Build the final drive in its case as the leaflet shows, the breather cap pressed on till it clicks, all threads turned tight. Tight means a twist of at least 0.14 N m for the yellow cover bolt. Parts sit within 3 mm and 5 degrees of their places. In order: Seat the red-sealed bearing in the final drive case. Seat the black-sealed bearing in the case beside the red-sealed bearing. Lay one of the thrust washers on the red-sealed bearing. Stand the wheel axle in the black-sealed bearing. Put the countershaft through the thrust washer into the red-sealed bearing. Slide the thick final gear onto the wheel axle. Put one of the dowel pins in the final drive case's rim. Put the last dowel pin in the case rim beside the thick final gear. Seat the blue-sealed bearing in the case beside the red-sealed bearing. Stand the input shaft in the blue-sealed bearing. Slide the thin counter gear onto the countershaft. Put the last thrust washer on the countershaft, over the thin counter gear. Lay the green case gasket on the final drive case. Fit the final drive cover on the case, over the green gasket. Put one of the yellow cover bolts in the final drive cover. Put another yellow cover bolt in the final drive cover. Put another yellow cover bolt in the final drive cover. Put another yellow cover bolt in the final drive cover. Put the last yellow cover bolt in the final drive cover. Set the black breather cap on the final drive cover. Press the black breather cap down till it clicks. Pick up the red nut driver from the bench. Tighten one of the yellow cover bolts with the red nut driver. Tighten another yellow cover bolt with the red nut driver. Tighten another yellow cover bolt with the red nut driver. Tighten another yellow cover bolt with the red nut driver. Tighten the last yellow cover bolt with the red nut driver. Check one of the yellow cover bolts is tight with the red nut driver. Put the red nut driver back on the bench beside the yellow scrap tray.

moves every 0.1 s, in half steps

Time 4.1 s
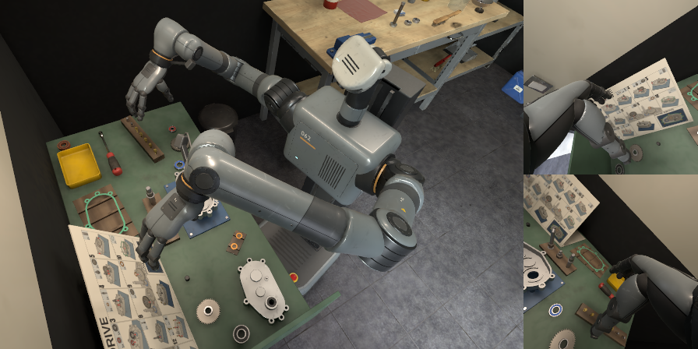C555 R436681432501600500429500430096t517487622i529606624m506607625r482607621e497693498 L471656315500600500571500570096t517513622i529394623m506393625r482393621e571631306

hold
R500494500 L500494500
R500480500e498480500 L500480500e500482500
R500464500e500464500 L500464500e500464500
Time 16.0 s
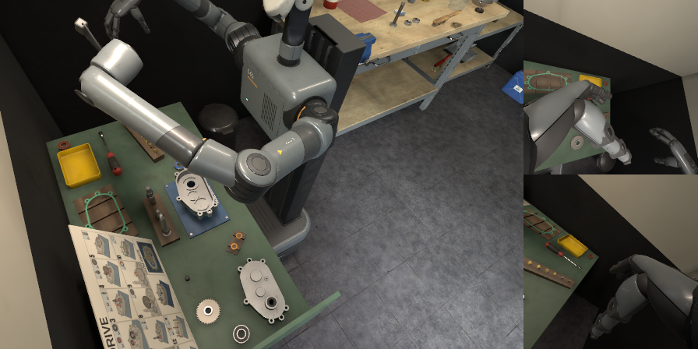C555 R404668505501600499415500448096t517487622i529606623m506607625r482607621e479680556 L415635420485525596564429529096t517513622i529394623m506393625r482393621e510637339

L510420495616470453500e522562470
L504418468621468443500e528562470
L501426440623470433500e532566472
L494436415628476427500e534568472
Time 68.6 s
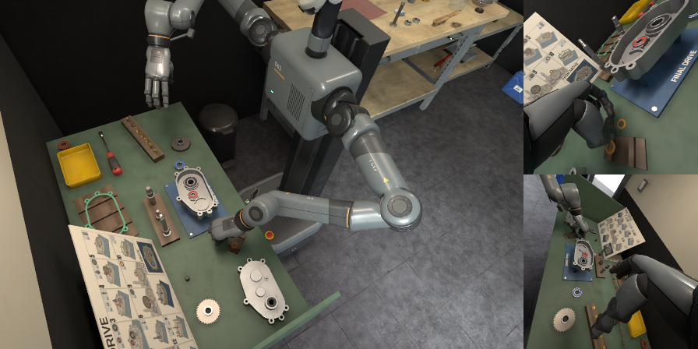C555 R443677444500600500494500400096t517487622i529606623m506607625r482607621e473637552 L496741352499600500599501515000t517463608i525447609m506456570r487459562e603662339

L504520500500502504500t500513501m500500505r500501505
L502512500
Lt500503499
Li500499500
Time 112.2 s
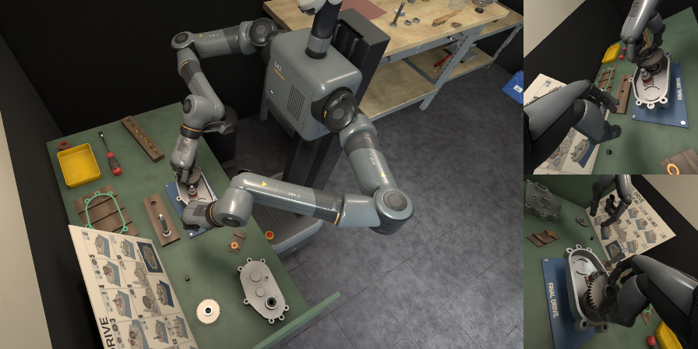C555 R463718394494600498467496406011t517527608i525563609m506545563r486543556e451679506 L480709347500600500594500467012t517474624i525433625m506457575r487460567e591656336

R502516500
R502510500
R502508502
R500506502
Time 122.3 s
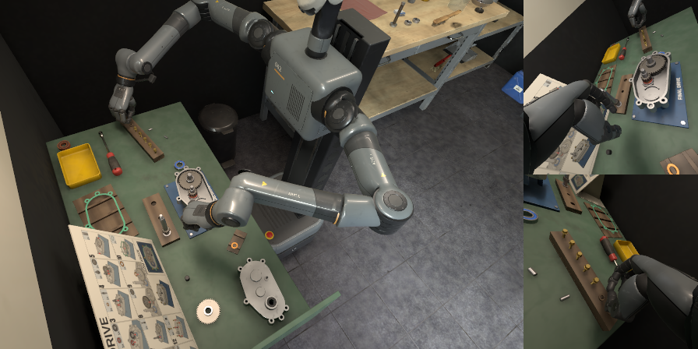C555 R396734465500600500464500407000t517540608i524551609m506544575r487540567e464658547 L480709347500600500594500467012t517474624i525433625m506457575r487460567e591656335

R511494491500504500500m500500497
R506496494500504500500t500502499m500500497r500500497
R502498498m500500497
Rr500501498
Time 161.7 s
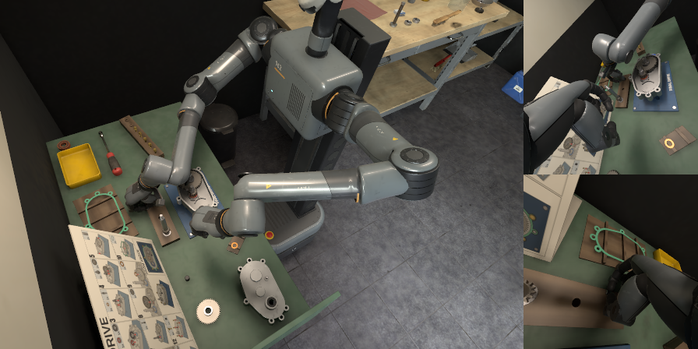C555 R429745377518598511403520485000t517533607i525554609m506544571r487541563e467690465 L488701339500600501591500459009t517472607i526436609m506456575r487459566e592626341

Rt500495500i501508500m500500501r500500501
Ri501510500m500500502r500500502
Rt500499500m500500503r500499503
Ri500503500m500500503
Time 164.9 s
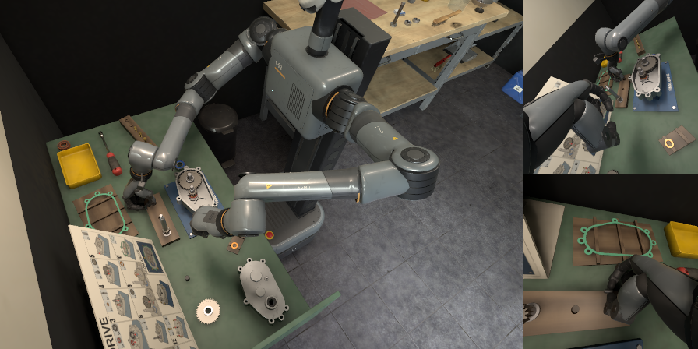C555 R429746378541589481409541495000t517536608i525557609m506544574r487540567e466695473 L488701339500600501591500459009t517472607i526436609m506456575r487459566e592626341

Rt500501499i500499499
Rt501502499i500497499m500500498r500500498
Rm500500497r500500497
Ri500498499
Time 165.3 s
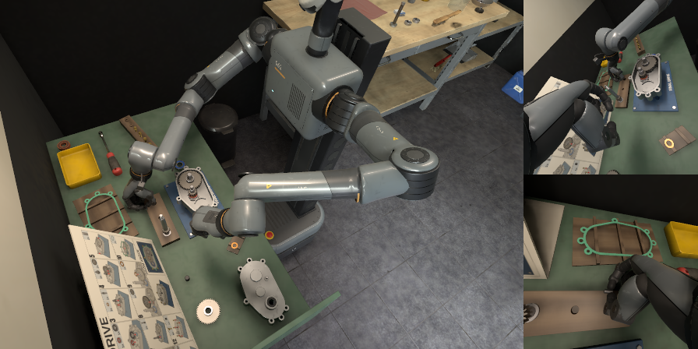C555 R429746378541589481409541495000t517535607i525556608m506544573r487540565e466695473 L488701339500600501591500459009t517472607i526436609m506456575r487459566e592626341

R500502502t500503499m500500497r500500497
R500496502m500500497r500500497
R500488502m500500497
R500480500
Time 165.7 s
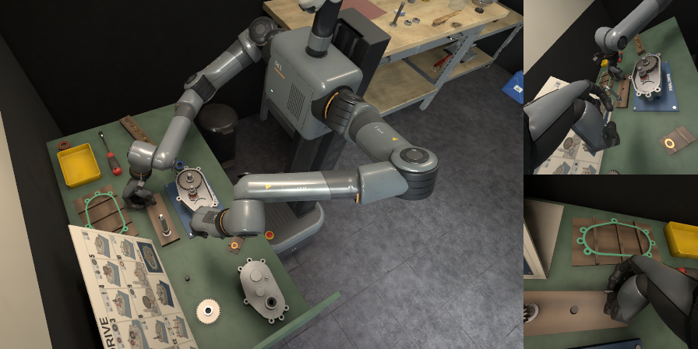C555 R429746378541589482409541495000t517536607i525556608m506544570r487540562e466695474 L488701339500600501591500459009t517472607i526436609m506456575r487459566e592626341

R500476500r500501499
R500474500
R500482500
hold
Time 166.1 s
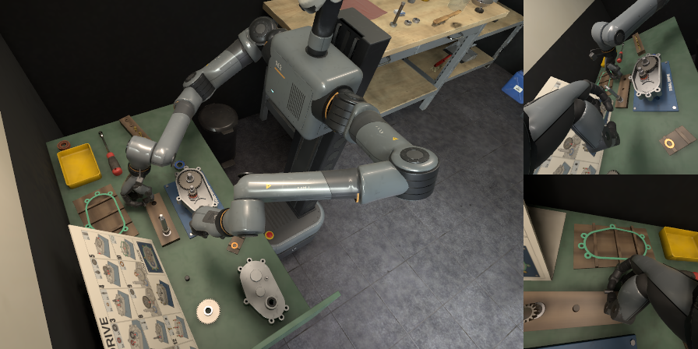C555 R429740378541589481409541495000t517536607i525556608m506544568r487541560e465694474 L488701339500600501591500459009t517472607i526436609m506456575r487459566e592626341

hold
R502496502500498504500 L495500508498498504500
R504492502497494508500 L491500517495498508500
R508486505497488512500 L486500527493496512500
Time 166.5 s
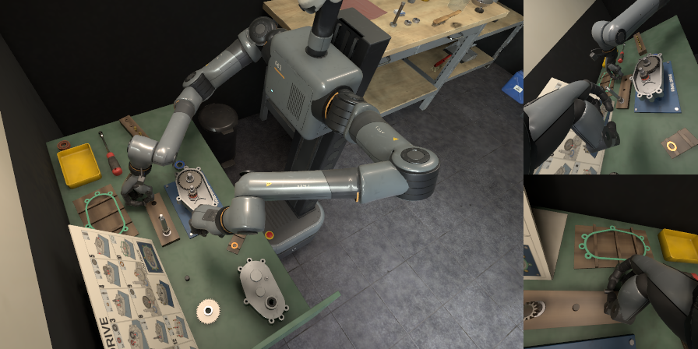C555 R429740378539590482408538492000t517536607i525556608m506544568r487541560e465695475 L487701340498600499592502460009t517472607i526436609m506456575r487459566e593626342

R510482507495484516500 L481500535493494516500
R509478509493482519500 L474500546493494517500
R511476509492480521500 L470502552491494519500
R511476509494480522500 L475516542491494517500
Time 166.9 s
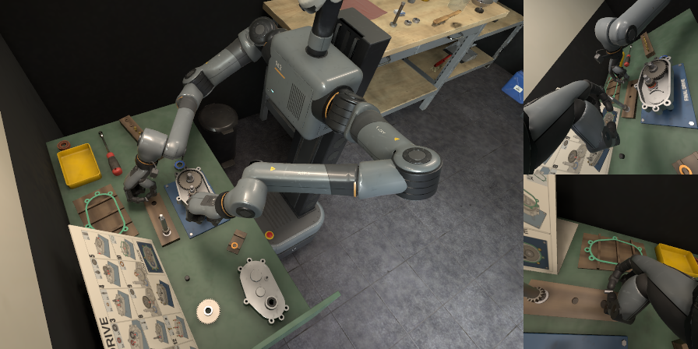C555 R431735380528594482405524478000t517536607i525556608m506544568r487541560e463697482 L481701349486599492593511464009t517472607i526436609m506456575r487459566e594626342

R510480507495482518500 L484530529495496516500
R508482505495484516500e490496527 L488538523495496516500
R508484505495486516500 L491538519495496516500
R510482507497484518500 L495538518495496518500
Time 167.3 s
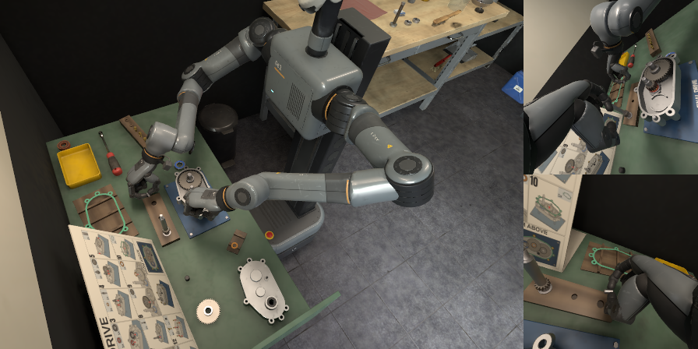C555 R432731381518597481407510466000t517536607i525556608m506544568r487541560e461697488 L477708355475596487592519466009t517472607i526436609m506456575r487459566e593631340

R510482507497484518500 L495538514495494518500
R510478507495482518500 L495540514495494518500
R511474509492478521500 L493544516493496517500
R513474511492476525500 L493540516495496516500
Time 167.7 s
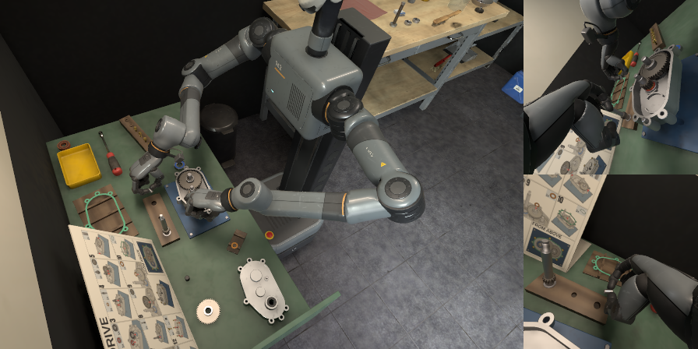C555 R434726382506597478412495453000t517536607i525556608m506544568r487541560e460697494 L476716358464592481590529469009t517472607i526436609m506456575r487459566e594645337

R513474513492476527500 L493530510495496514500
R511474511492474527500 L498518506
R511478511492474527500 L500506504500500504500
R511480511490476527500
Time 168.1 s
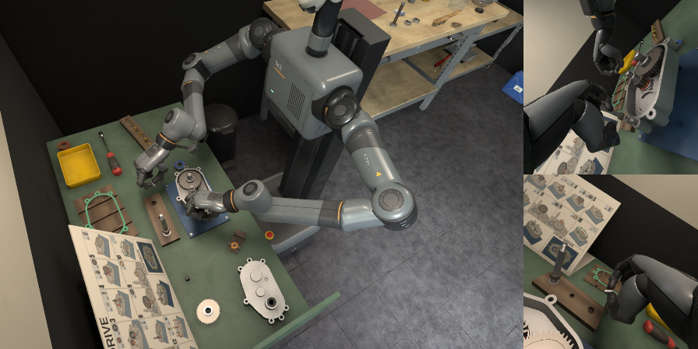C555 R436720385490595472426474438000t517536607i525556608m506544568r487541560e460696503 L475720360459589479589534470009t517472607i526436609m506456575r487459566e594653336

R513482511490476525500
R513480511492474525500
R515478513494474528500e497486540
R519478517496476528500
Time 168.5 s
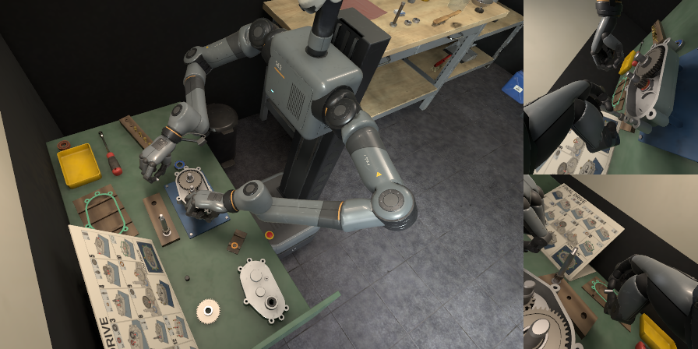C555 R439716387477590463447456428000t517536607i525556608m506544568r487541560e460695512 L475720360459589479589534470009t517472607i526436609m506456575r487459566e594653336

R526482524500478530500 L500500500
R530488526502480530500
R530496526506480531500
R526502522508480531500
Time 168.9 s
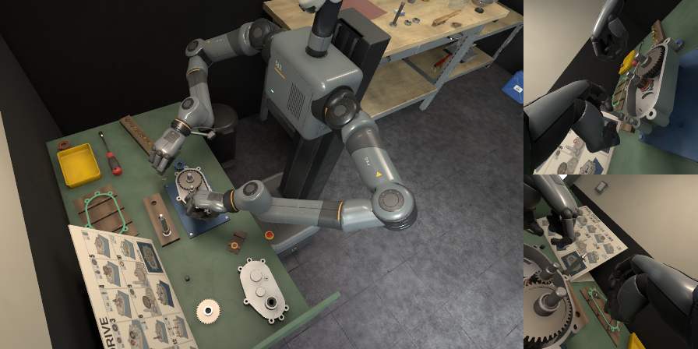C555 R444713392463583460470448420000t517538607i525554608m506544568r487541560e461693521 L475720360459589479589534470009t517472607i526436609m506456575r487459566e594653336

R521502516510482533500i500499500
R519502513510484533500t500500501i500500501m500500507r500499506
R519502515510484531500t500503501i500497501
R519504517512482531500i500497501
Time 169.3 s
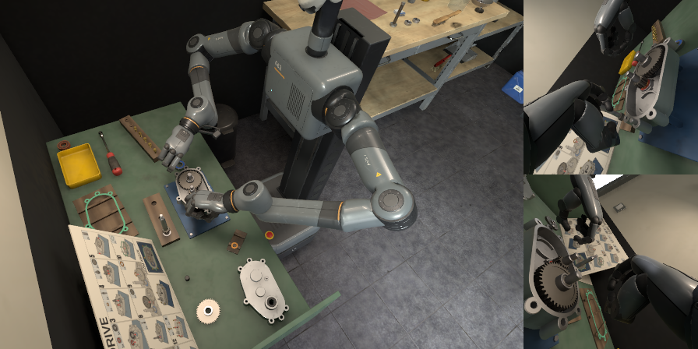C555 R448713396448575459494449414000t517538607i525554608m506544573r487540565e461691525 L475721359459589479589534470009t517472607i526436609m506456575r487459566e594653336

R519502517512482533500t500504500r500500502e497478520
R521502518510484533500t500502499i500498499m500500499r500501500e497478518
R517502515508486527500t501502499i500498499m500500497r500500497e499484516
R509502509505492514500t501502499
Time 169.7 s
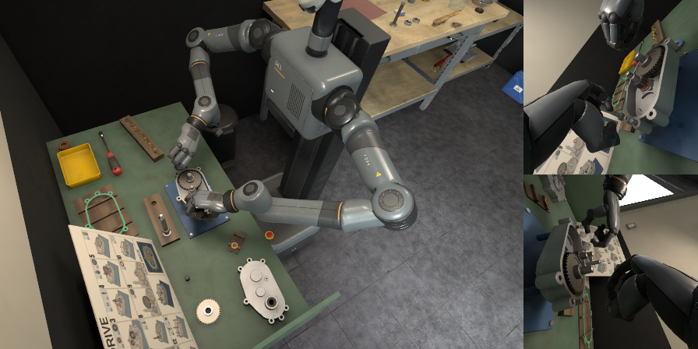C555 R452713399437564457516457411000t517540608i524552609m506544574r487541566e461687529 L475721360459589479589534470009t517472607i526436609m506456575r487459566e594653336

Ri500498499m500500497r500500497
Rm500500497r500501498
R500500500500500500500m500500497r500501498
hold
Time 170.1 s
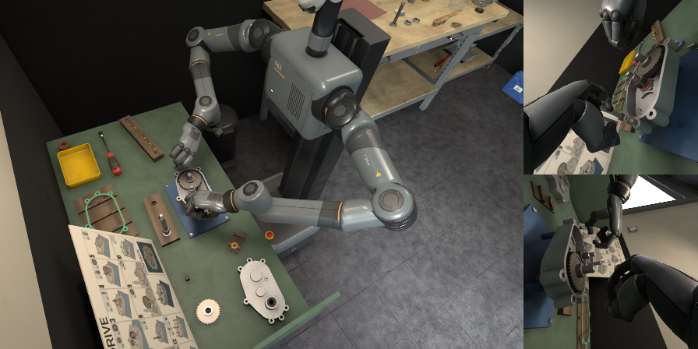C555 R452713400436563457518458411000t517540608i524552609m506544570r487541562e461687529 L475720360459589479589534470009t517472607i526436609m506456575r487459566e594653336

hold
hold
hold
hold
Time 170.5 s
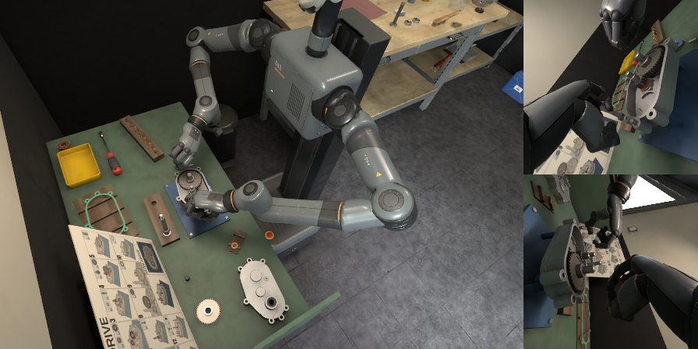C555 R452713400436563457518458411000t517540608i524552609m506544569r487541562e461687529 L475720360459589479589534470009t517472607i526436609m506456575r487459566e594653336

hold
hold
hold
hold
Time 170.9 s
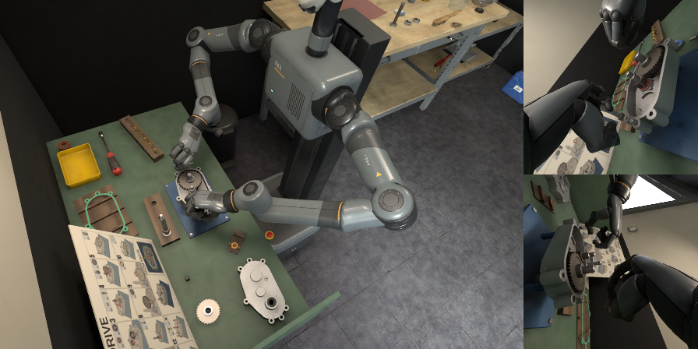C555 R452713400436563457518458411000t517540608i524552609m506544569r487541562e461687529 L475720360459589479589534470009t517472607i526436609m506456575r487459566e594653336

hold
hold
R492500505502500496500
R481498513505500490500t500500499i500500499
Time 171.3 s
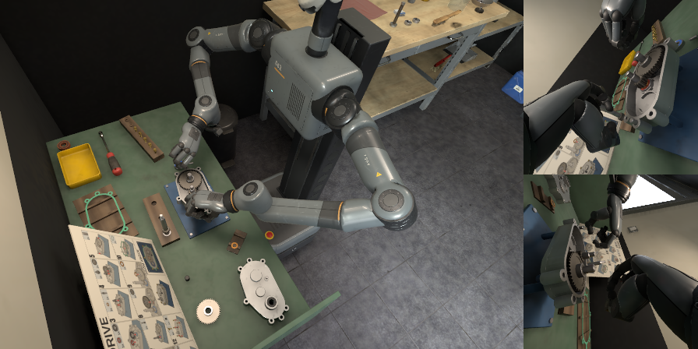C555 R452713400437564457517458411000t517540608i524552609m506544569r487541562e461686530 L475720360459589479589534470009t517472607i526436609m506456575r487459566e594653336

R473496518507500486500t500495500i500505500m500500503r500499503
R468496524509500483500t500491500i501510500m500500505r500499505
R471498536512502479500t500491501i501510501m500500505
R480496547514502475500t500494500
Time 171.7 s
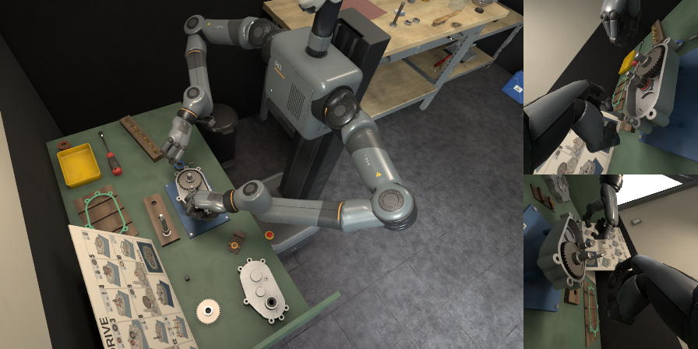C555 R446713404444573461513462409000t517535607i525558609m506544573r487540565e459676535 L475720360459589479589534470009t517472607i526436609m506456575r487459566e594653336

R495496542516502471500t500497500
R508496531516502469500
R516496527519502467500
R522498530520502467500
